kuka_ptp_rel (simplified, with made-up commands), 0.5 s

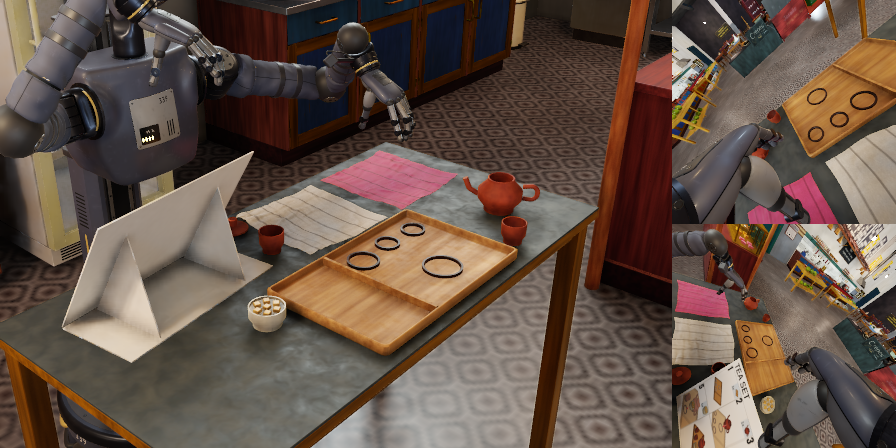R joints 110 42 -48 98 103 -103 21, 430 -155 1241, 3 3 -100, 70 72 5, 96, tips 15 -12 123, 21 106 124, 4 106 125, -13 107 122, -28 104 102. L joints 49 66 -18 117 67 -97 32, 492 361 1005, 0 0 -100, -100 0 0, 96, tips 15 12 123, 21 -106 124, 4 -106 125, -12 -107 122, -28 -104 102. Torso joints 589. Base. Camera 1590 -1098 1710, -57 68 -46, 76 65 0

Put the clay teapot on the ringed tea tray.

R: PTP_REL {A1 0.17, A2 -0.20, A3 0.01, A4 0.21, A5 0.02, A6 -0.02, A7 0.40}
L: PTP_REL {A1 -0.45, A2 0.59, A3 0.54, A4 0.22, A5 0.49, A6 0.24, A7 -0.05}
SET_base({forward 64.3, left 4.5, turn_left 8.57})
